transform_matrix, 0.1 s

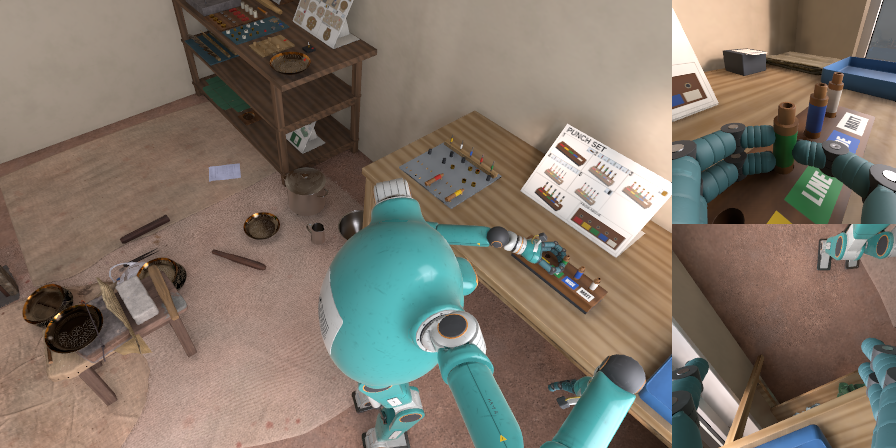R 277 -403 239, 0 0 -100, 0 100 0, 126, tips 0 -75 146, 12 74 147, -12 74 147. L 602 100 74, 86 -48 -20, -49 -87 0, 12, tips 0 15 129, 12 -14 131, -12 -14 131. Base. Camera -319 -656 1306, 13 65 -75, 98 -19 0
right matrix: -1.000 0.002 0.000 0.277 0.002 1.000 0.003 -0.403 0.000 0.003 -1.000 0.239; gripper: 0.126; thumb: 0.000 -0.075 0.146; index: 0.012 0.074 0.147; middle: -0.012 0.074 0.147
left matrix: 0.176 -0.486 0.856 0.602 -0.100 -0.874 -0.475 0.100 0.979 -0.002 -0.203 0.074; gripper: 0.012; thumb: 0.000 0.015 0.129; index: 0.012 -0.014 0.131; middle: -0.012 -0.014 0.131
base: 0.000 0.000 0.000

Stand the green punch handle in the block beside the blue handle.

right matrix: -1.000 0.002 -0.001 0.277 0.002 1.000 0.002 -0.403 0.001 0.002 -1.000 0.238
left matrix: 0.182 -0.485 0.855 0.602 -0.103 -0.874 -0.475 0.100 0.978 -0.001 -0.209 0.068; gripper: 0.000; thumb: 0.000 0.002 0.120; index: 0.012 -0.008 0.128; middle: -0.012 -0.001 0.124
